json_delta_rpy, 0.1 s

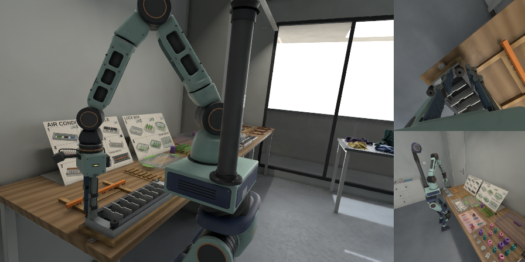R 300 260 835, 1 1 -100, 92 -38 1, 36. Base. Camera -252 676 1211, 44 -88 -17, -89 -46 8

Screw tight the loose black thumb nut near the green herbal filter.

{"arm": {"position": {"x": 0.1, "y": -0.9, "z": 0.0}, "rotation": {"roll": 0.0, "pitch": 0.0, "yaw": 5.8}}}
